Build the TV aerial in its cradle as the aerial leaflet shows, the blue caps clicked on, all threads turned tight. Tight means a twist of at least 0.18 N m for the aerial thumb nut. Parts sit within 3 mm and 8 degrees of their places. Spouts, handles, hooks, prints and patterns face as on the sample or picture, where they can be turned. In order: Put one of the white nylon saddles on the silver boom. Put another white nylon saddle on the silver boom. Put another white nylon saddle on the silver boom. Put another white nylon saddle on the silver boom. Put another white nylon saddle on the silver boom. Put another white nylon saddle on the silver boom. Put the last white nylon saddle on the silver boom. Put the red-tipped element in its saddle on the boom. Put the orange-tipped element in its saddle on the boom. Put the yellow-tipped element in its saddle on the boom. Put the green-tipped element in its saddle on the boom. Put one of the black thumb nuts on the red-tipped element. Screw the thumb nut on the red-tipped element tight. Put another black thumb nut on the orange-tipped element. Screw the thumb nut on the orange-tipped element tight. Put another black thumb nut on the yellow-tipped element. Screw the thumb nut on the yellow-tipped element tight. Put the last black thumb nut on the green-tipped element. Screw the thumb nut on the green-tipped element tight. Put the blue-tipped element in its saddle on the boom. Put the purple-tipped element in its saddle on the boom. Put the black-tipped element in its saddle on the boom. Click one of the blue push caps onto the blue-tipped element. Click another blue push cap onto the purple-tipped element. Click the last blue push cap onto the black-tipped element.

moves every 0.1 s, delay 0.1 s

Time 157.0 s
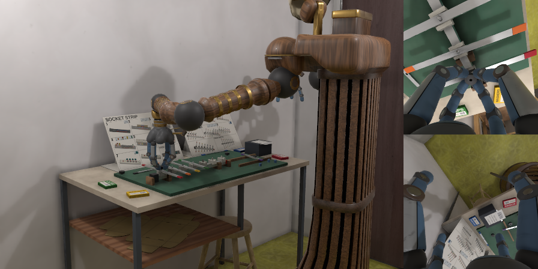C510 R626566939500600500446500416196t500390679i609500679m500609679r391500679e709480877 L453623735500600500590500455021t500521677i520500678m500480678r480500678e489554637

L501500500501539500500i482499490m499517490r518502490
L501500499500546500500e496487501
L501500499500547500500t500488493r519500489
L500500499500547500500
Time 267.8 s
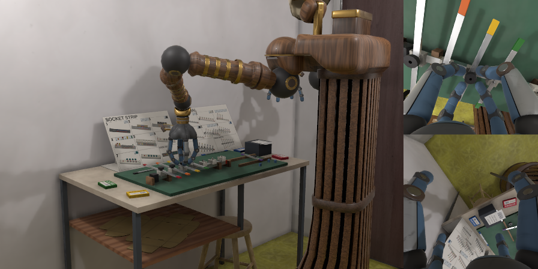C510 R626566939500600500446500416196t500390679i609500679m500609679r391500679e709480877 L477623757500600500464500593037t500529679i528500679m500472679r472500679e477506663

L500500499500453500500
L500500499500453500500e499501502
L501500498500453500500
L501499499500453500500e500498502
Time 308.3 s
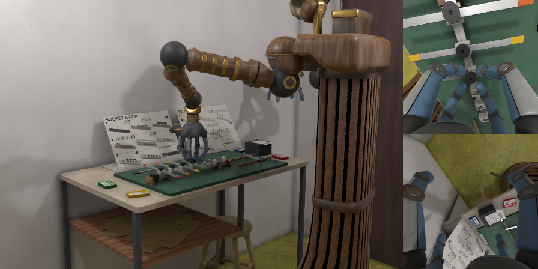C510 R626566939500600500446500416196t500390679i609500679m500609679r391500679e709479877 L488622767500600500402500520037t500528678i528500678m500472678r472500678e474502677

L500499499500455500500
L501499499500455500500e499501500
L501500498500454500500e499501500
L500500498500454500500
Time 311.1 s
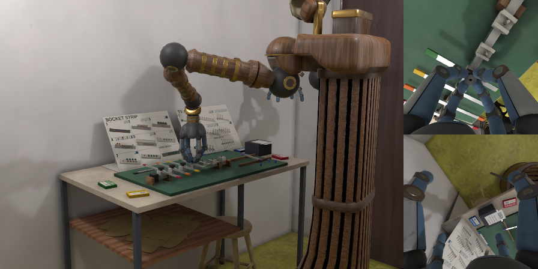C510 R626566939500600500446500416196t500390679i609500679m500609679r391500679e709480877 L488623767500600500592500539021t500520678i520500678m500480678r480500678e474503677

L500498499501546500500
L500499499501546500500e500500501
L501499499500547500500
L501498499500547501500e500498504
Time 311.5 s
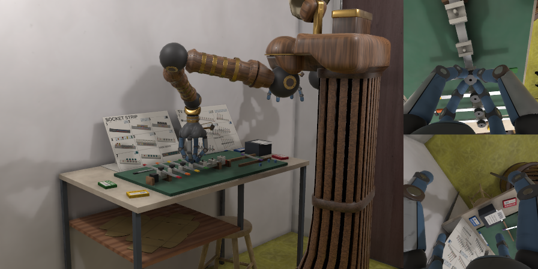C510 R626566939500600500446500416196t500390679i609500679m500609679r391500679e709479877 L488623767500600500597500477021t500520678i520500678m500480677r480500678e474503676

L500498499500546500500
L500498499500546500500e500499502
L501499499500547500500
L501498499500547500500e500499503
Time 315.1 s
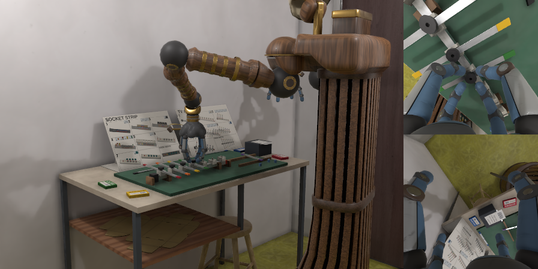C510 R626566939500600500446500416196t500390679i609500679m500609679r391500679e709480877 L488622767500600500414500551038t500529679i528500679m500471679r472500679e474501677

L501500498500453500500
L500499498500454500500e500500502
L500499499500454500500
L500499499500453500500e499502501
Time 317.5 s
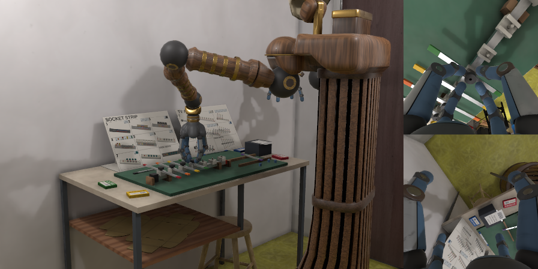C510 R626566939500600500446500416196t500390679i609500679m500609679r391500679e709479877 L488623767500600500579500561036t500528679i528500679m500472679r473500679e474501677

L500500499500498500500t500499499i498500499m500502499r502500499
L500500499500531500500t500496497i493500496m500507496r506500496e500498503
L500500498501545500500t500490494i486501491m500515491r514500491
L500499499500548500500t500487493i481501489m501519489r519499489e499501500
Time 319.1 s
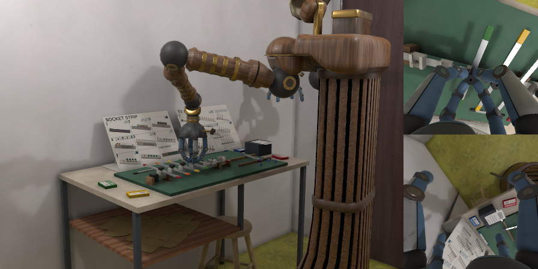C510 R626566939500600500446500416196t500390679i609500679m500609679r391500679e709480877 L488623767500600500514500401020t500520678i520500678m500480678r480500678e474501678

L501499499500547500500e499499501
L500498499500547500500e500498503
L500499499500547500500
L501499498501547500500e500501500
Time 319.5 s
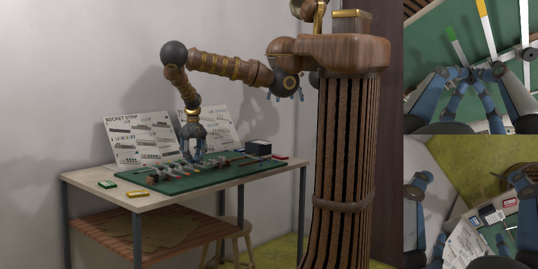C510 R626566939500600500446500416196t500390679i609500679m500609679r391500679e709479877 L488623767500600500453500412020t500520678i520500678m500480678r480500678e474501678

L501498498501547500500
L500499498500547500500t500488493i484502491m502517490r517499490e500499503
L500499499500547500500
L501498499500547501500e500499503
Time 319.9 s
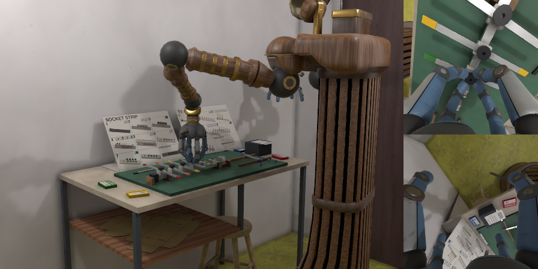C510 R626566939500600500446500416196t500390679i609500679m500609679r391500679e709479877 L488624767500600500406500465020t500520678i520500678m500480678r480500678e474501678

L501498498500547500500
L500499498500547500500e499502500
L500499499501547500500e500500501
L501499498500547500500
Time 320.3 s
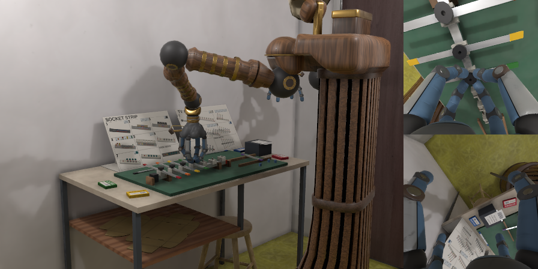C510 R626566939500600500446500416196t500390679i609500679m500609679r391500679e709479877 L488624767500600500410500544020t500520678i520500678m500480678r480500677e474501678

L500498498500547500500e500500501
L500498499500547500500t500492496i489501494m500512494r511500494
L500498499500547500500t500498499i497500499m500503499r503500499e499500500
L500498498501545500500t500501500i501500500m500499500r499500500
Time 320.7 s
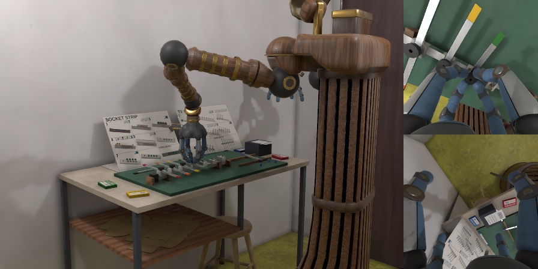C510 R626566939500600500446500416196t500390679i609500679m500609679r391500679e709479877 L488623767500600500454500589020t500520678i520500678m500480678r480500677e474501678

L500498498501529500500t500501500i501500500m500499500r499500500e501499502
L501499499500510500500t500501499i502500499m501498499r499499499
L501499499t500502499i502500499m501498499r498499499
L500499499500500500500t500505500i505500500m500494500r495499500
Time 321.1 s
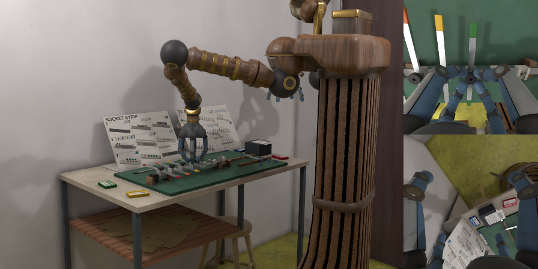C510 R626566939500600500446500416196t500390679i609500679m500609679r391500679e709480877 L488623767500600500505500600025t500522678i522500678m500478678r478501678e474500678

Lt500505501i505500501
L501499498500498500500t500504501r495500501
L501499498500482500500m500498501
L500499499500463500500e499502500
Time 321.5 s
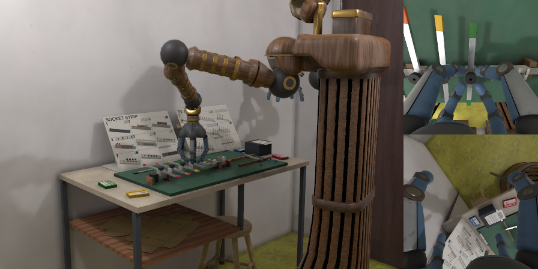C510 R626566939500600500446500416196t500390679i609500679m500609679r391500679e709480877 L488623767500600500504500600035t500527679i527500678m500473678r473500678e474500678

L500499499500455500500
L501499499500454500500e499500500
L501499498500454500500
L500499498500453500500e500499502
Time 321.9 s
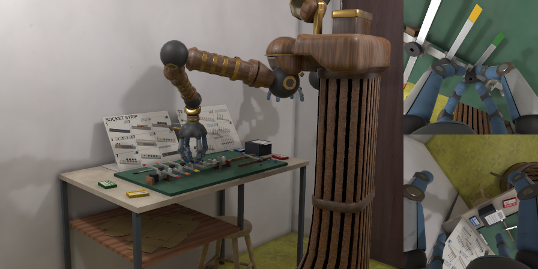C510 R626566939500600500446500416196t500390679i609500679m500609679r391500679e709479877 L488623767500600500452500588037t500528679i528500678m500471679r472500678e474501678

L500500499500453500500
L500499499500454500500e500499503
L501499499500454500500
L501499499500454500500e499502501
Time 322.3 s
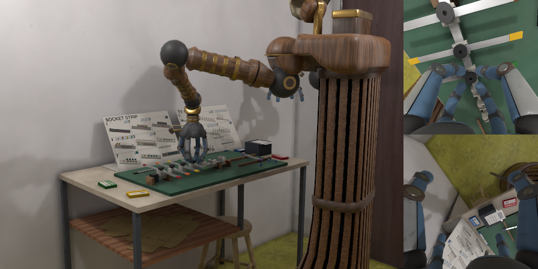C510 R626566939500600500446500416196t500390679i609500679m500609679r391500679e709480877 L488623767500600500404500526037t500528679i528500678m500471679r471500678e474500678

L500500498500454500500e500500503
L500500498500454500500
L500500499500453500500e499502501
L500499499500453500500
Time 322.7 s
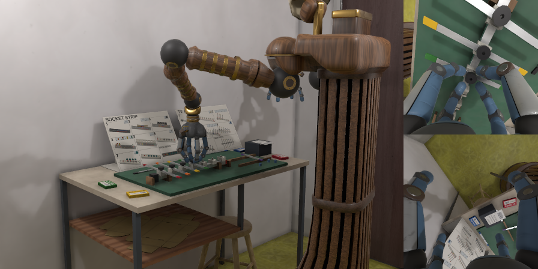C510 R626566939500600500446500416196t500390679i609500679m500609679r391500679e709480877 L488623767500600500410500457037t500528679i528500678m500471679r471500678e474500678

L501499499500454500500e500499504
L501500499500454500500
L500500499500454500500
L500499498500454500500e500499502
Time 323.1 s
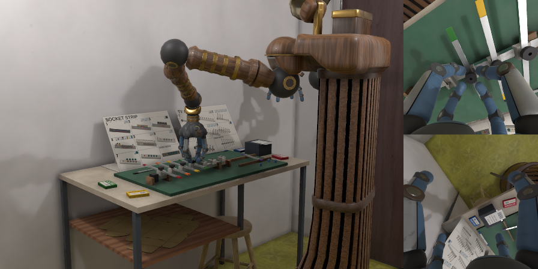C510 R626566939500600500446500416196t500390679i609500679m500609679r391500679e709480877 L488623767500600500460500408037t500528679i528500678m500471679r471500678e474500678

L500499498500454500500
L501499499500453500500
L500500499500453500500e499501501
L500500498500454500500
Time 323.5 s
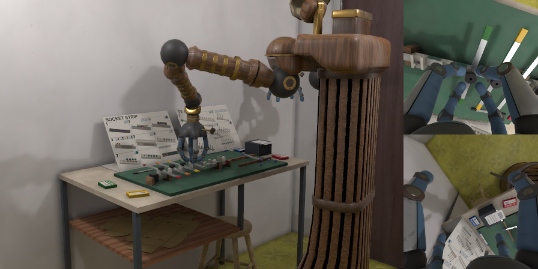C510 R626566939500600500446500416196t500390679i609500679m500609679r391500679e709480877 L488623767500600500530500405037t500528679i528500678m500471679r471500678e474500678

L500500499500454500500e499500501
L501500499501454500500
L501500499501454500500m500501500e500500502
L500501498500454500500t500494500i495500500m500506500r505500500
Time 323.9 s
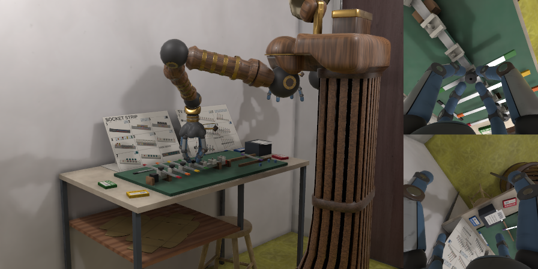C510 R626566939500600500446500416196t500390679i609500679m500609679r391500679e709479877 L488623768500600500585500448037t500528679i528500678m500471679r471500678e474500678

L500501498500453500500t500488500i489500500m500512500r511500500e500501503
L500500499500468500500t500488500i489500500m500512500r511500500
L501499499500506500500t500498499i498500499m500503498r502500499
L500500499500536500500t500496496i493500495m500509494r506500496e499502501
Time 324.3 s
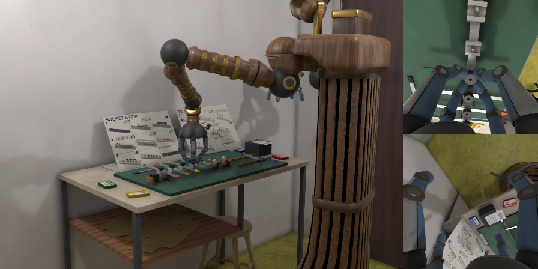C510 R626566939500600500446500416196t500390679i609500679m500609679r391500679e709480877 L488623767500600500600500508022t500520680i521500680m500479680r479500679e474500678

L500501499501546500500t500490493i486501491m501516489r513500491
L500499499501547500500t500487492i482501489m501520488r517500489e500500501
L501498498500547500500r516499491
L501498499500547501500e499501502
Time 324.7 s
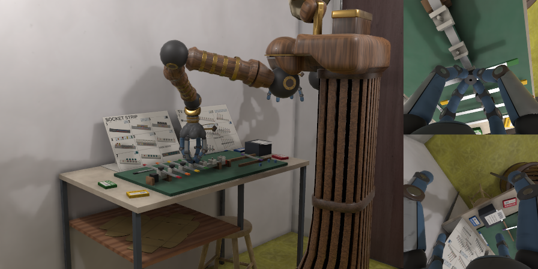C510 R626566939500600500446500416196t500390679i609500679m500609679r391500679e709480877 L488624767500600500590500456021t500520678i520500678m499480678r480500677e474500678

L500499499500547500500e499501501
L500499499500547500500i484501491e500499503
L500498499500547500500
L501498499500547500500e499500500
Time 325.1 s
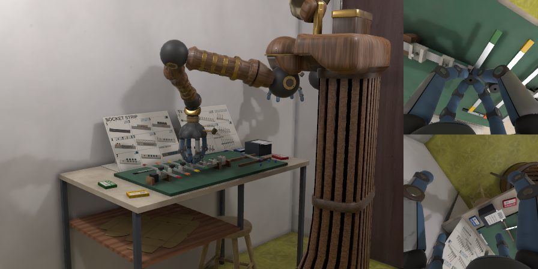C510 R626566939500600500446500416196t500390679i609500679m500609679r391500679e709480877 L488624767500600500538500408020t500520678i520500677m500480678r480500677e474500678

L501498498500547500500
L501499499500547500500e499500501
L500499499500547500500
L500498499500547501500e500499502
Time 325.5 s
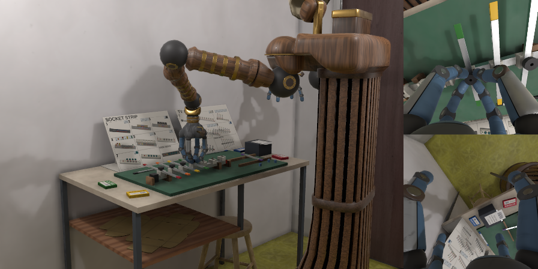C510 R626566939500600500446500416196t500390679i609500679m500609679r391500679e709479877 L488624767500600500468500405020t500520678i520500677m499480678r480500677e474501678

L500498499501547500500
L501498498500547500500m502518490e500499501
L501499498500547500500
L500499499500548500500e500498504
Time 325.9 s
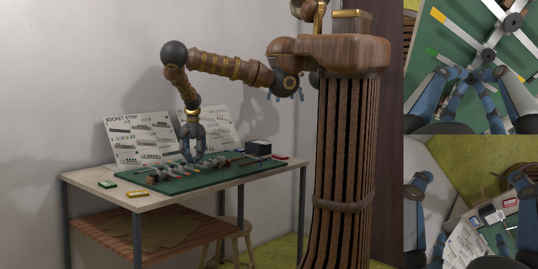C510 R626566939500600500446500416196t500390679i609500679m500609679r391500679e709479877 L488624767500600500409500458020t500520678i520500677m500480678r480500677e474501678

L500499499500547500500
L501498498500547501500e500499502
L501498498501547500500
L500498498500547500500e500500501
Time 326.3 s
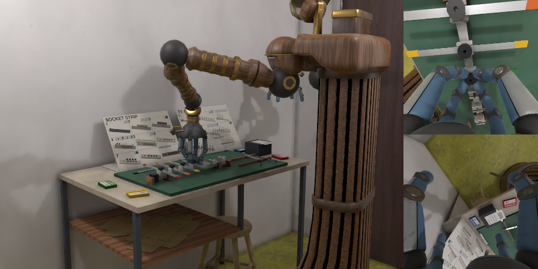C510 R626566939500600500446500416196t500390679i609500679m500609679r391500679e709479877 L488624767500600500404500529020t500520678i520500677m500480678r480500677e474500679

L500498498500547500500t500493496i490501495m501511494r509499495
L501498499500547500500t500499499i498500499m500502499r502500499e499500500
L501498499500544500500t500501500i501500500m500499500r499500500
L500498499500527500500t500501500i501500500m500499500r499500500
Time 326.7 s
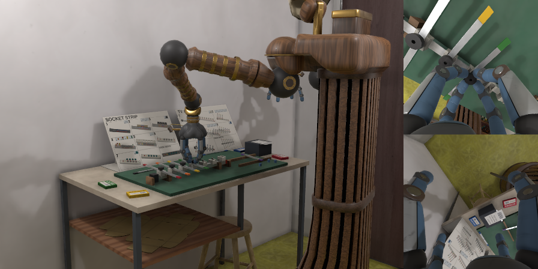C510 R626566939500600500446500416196t500390679i609500679m500609679r391500679e709479877 L488624767500600500448500585022t500521678i521500678m500479678r480500677e474501678

L500498499501509500500t500501500i501500500m500498500r498500500e501499502
L500499498t500502499i502500499m500498499r498500499
Lt500505500i505500500m500494500r494500500
L500499499500498500500t500505500i505500500
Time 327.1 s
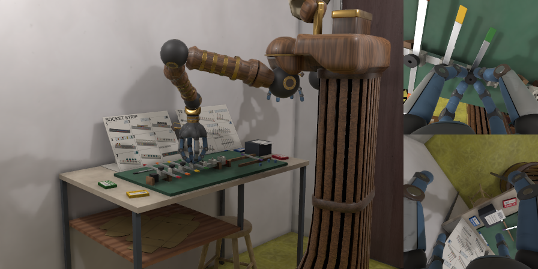C510 R626566939500600500446500416196t500390679i609500679m500609679r391500679e709480877 L488623767500600500470500595026t500522678i523499678m500477679r477500678e474500678

L500499499500483500500t500504501i504500501r496500502
L501499499500465500500e499501502
L501499498500455500500
L501499498500453500500t500501500e500499503
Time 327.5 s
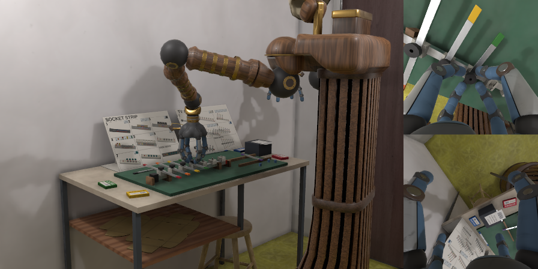C510 R626566939500600500446500416196t500390679i609500679m500609679r391500679e709479877 L488623767500600500446500584037t500528678i528499678m500472679r472500679e474500678

L500499498500453500500i501501500
L500499499500453500500r499500500e500499503
L500499499500453500500
L501499499500453500500e499501502
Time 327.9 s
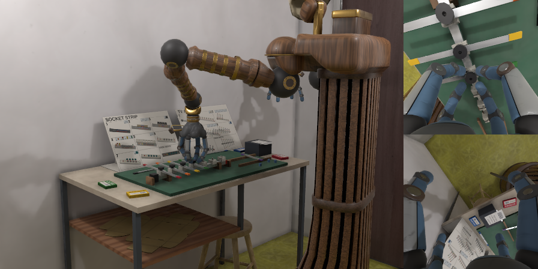C510 R626566939500600500446500416196t500390679i609500679m500609679r391500679e709480877 L488623767500600500407500535038t500529678i528500678m500471679r472500679e474500678

L501500499500453500500
L500500499500453500500e499500501
L500500498500453500500
L500499498500453500500e500499502
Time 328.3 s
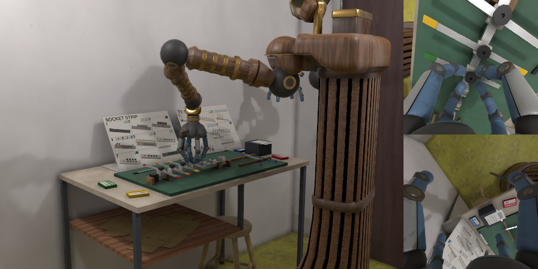C510 R626566939500600500446500416196t500390679i609500679m500609679r391500679e709479877 L488623767500600500410500456038t500529678i529500678m500471679r471500679e474500678

L501499499501453500500
L501499499501454500500e500501501
L500500498500454500500e500499503
L500500499500453500500
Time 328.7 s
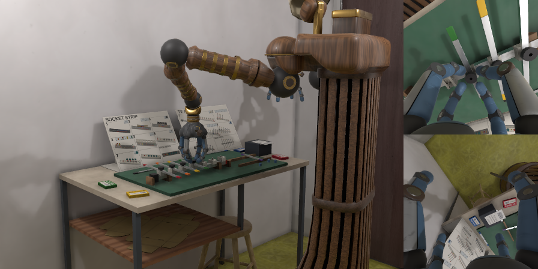C510 R626566939500600500446500416196t500390679i609500679m500609679r391500679e709479877 L488623767500600500461500408038t500529678i529500678m500471679r471500679e474499678

L500499499500453500500e499502501
L500499498500453500500e500499502
L500500498500453500500
L501500499501453500500e500500502
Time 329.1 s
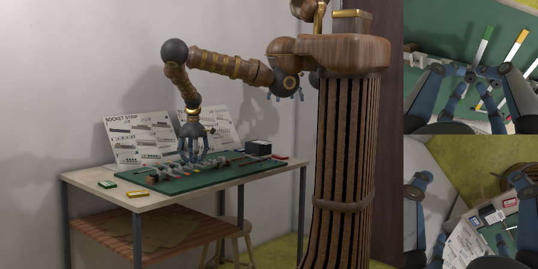C510 R626566939500600500446500416196t500390679i609500679m500609679r391500679e709479877 L488623767500600500532500405038t500529678i529500678m500471679r471500679e474499679

L500499499501453500500
L500499499500453500500e499500502
L501501498500453499500t500499500i499500500m500502500r502500500e499501502
L501501499500453500500t500494500i494500500m500507500r508500500
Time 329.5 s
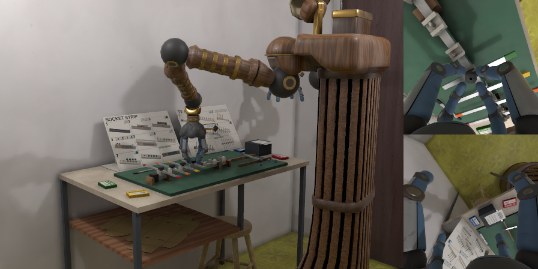C510 R626566939500600500446500416196t500390679i609500679m500609679r391500679e709479877 L488623767500600500587500450038t500529678i529500678m500471679r471500679e474499679

L500501499500453500500t500489500i489500500m500512500r512500500e500500503
L500500499501475500500t500489501i489500501m500512500r512500500
L500500498501513500500t500498500i495500500m500501499r502500499
L500501498500539500500t500496497i495500496m500507495r508500495e498504499
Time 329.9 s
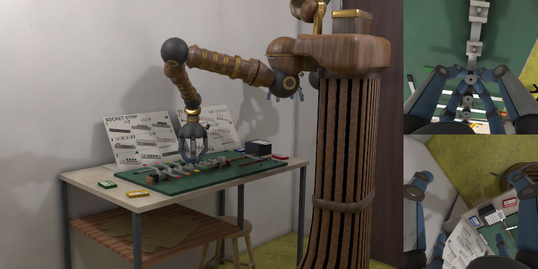C510 R626566939500600500446500416196t500390679i609500679m500609679r391500679e709480877 L488623767500600500600500507025t500522679i522500679m500478680r478500680e475498679

L500502498500548500500t500491493i487500491m501516490r516499490
L500500499500549500500t500486491i480501487m501523487r523499487e499502502
L500499499500548500500t500486492i480501488
L500499499500547500500e500499503
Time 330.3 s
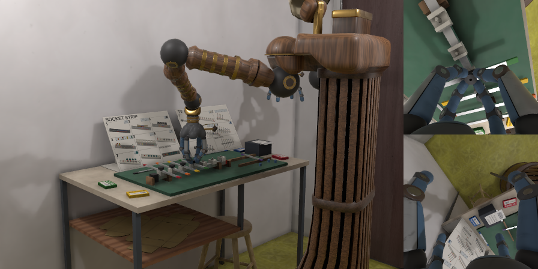C510 R626566939500600500446500416196t500390679i609500679m500609679r391500679e709479877 L488624767500600500583500445023t500521678i521500678m500479679r479501679e474499679

L501499498500547500500
L501499498500547500500e500500502
L500499499500547500500
L500499499500547500500e499501501
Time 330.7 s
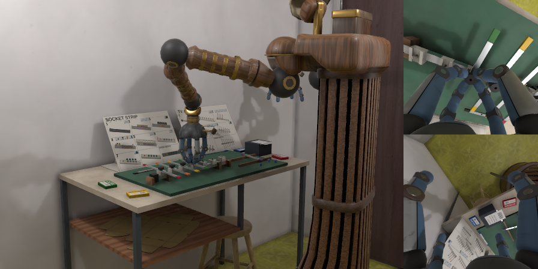C510 R626566939500600500446500416196t500390679i609500679m500609679r391500679e709480877 L488624767500600500526500403022t500520678i520499678m499479679r479502679e474499679

L500499499501547500500
L500499499501547500500i481503490r522496488e500501501
L501499498500547500500
L501499499500547500500e499501502
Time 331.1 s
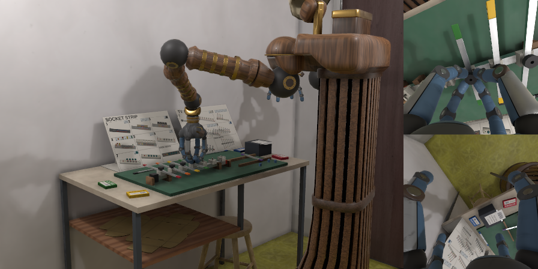C510 R626566939500600500446500416196t500390679i609500679m500609679r391500679e709480877 L488624767500600500464500407022t500520678i520499678m499479679r479502679e474500678

L500499499500547500500
L500499499500547500500e500499503
L501499499500547500500
L501499499500547500500e499501500
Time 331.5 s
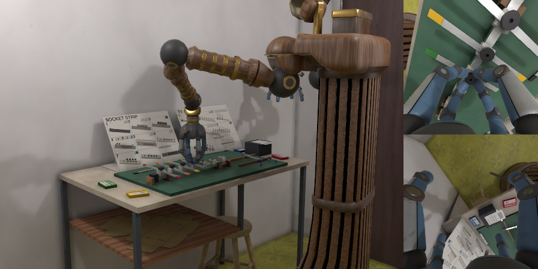C510 R626566939500600500446500416196t500390679i609500679m500609679r391500679e709480877 L488624767500600500407500462022t500520678i521500678m499479679r479501679e474500679

L500499498501547500500
L500499498501547500500i480503489m502521489e500500501
L501499499500547501500
L501499499500547501500e500499504
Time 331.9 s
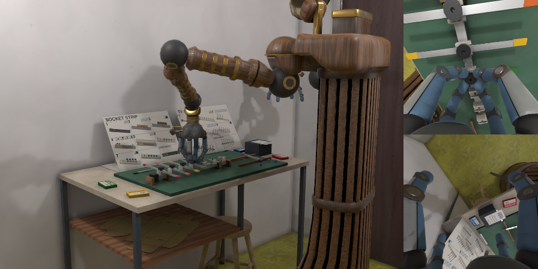C510 R626566939500600500446500416196t500390679i609500679m500609679r391500679e709479877 L488624767500600500403500524022t500520678i520500678m499479679r479501679e474500678

L500499499500547500500t500493497i490502495m501511495r511498495
L500498499500547500500t500499500i499500500m499500500r500500501e500500502
L500498498500541500500t500501500i501500500m500499500r499500500
L500499498500523500500t500501499i501500499m500499499r499500499
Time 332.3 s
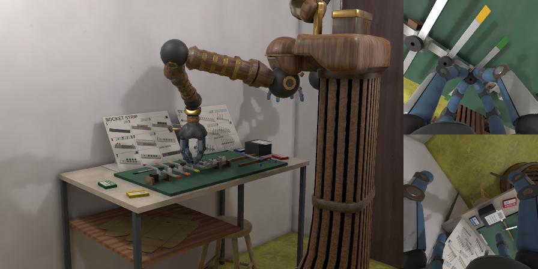C510 R626566939500600500446500416196t500390679i609500679m500609679r391500679e709480877 L488624767500600500451500587024t500521679i521500679m499478680r478501680e474500679

Lt500502499i502500499m501498499r498499499
Lt500503499i503500499m500497499r497499499
Lt500506500i506500500m500494500r494499499
L501499499501497500500i505500501
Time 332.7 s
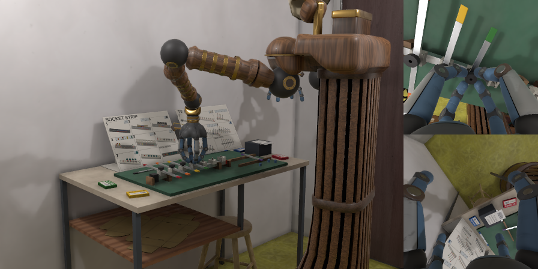C510 R626566939500600500446500416196t500390679i609500679m500609679r391500679e709480877 L488623767500600500470500595028t500524678i523500678m499476678r476501679e474500678

L501499499501480500500t500503501m501496500e500500502
L501499499500462500500
L500499499500454500500i501500500m501499500e499501502
L500499499500453500500e500498503
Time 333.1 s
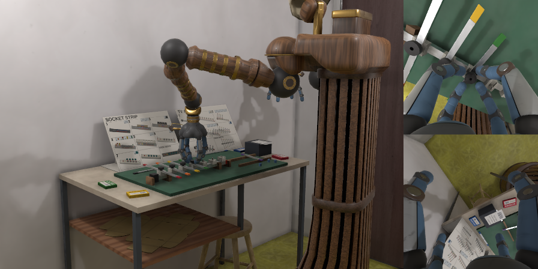C510 R626566939500600500446500416196t500390679i609500679m500609679r391500679e709479877 L488623767500600500443500582038t500529679i528500679m500471678r471500678e474500678

L500499498500453500500
L501499498500453500500e500500502
L501499499500453500500
L500499499500453500500e499501502
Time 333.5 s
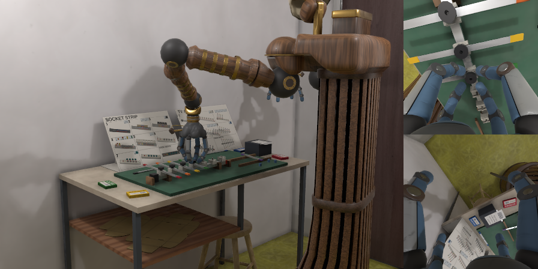C510 R626566939500600500446500416196t500390679i609500679m500609679r391500679e709480877 L488623767500600500403500523038t500529679i528500679m500471678r471500678e474499678

L500500499500453500500
L500500499500453500500e499500501
L500500498500453500500e500499502
L500499498500453500500e500499502
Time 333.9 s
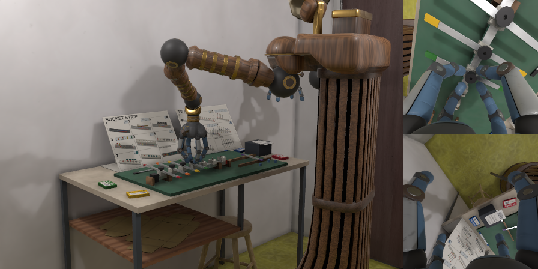C510 R626566939500600500446500416196t500390679i609500679m500609679r391500679e709479877 L488623767500600500412500453038t500529679i529500679m500471678r471500678e474499679

L501499499500453500500
L501499499500454500500e500499503
L500500499501454500500
L500500499501453500500e500500501
